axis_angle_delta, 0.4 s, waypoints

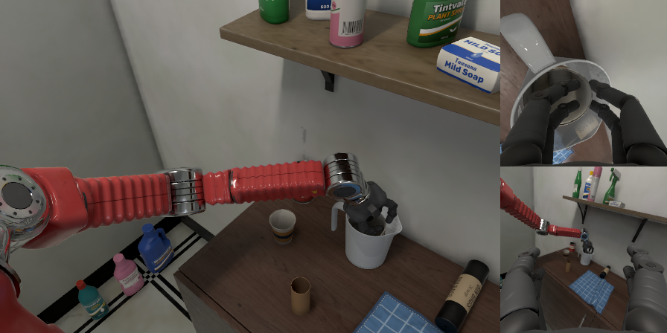R 373 -110 1304, 20 98 -7, 95 -18 26, 126, tips 18 -74 147, 18 74 147, -18 74 147, -18 -74 147. L 630 510 984, 48 20 -86, 78 35 52, 11, tips 19 14 147, 18 -13 146, -18 -13 146, -18 15 147. Camera 359 -85 1721, -3 75 -66, 100 -4 -9

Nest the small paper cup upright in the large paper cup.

right position: 0.0 0.0 0.0
left position: -0.2 -0.1 0.3; gripper: 1.4; thumb: 0.0 0.2 -0.1; index: 0.0 -0.2 0.0; middle: 0.0 -0.1 0.0; ring: 0.0 0.1 -0.1
